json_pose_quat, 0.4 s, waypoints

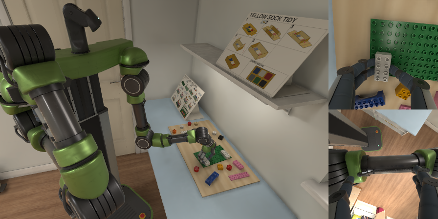R 248 -233 1394, 0 0 -100, 100 0 0, 126, tips 0 -75 146, 12 74 147, -12 74 147. L 429 467 816, -1 -3 -100, 46 89 -3, 25, tips 0 19 143, 12 -23 146, -12 -23 146. Base. Camera 726 -324 1699, -54 65 -54, 76 65 2
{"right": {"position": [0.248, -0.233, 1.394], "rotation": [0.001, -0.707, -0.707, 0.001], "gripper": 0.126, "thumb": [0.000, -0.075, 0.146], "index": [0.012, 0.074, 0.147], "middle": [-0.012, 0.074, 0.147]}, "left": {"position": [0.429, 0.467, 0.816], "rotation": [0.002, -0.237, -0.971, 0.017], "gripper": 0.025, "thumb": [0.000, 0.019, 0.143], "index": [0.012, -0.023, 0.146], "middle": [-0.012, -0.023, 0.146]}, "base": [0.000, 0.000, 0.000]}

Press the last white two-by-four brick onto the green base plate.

{"right": {"position": [0.249, -0.233, 1.394], "rotation": [0.000, -0.707, -0.707, 0.001]}, "left": {"position": [0.429, 0.466, 0.819], "gripper": 0.022, "thumb": [0.000, 0.021, 0.144], "index": [0.012, -0.024, 0.146], "middle": [-0.012, -0.024, 0.146]}, "base": [0.000, 0.000, -0.001]}
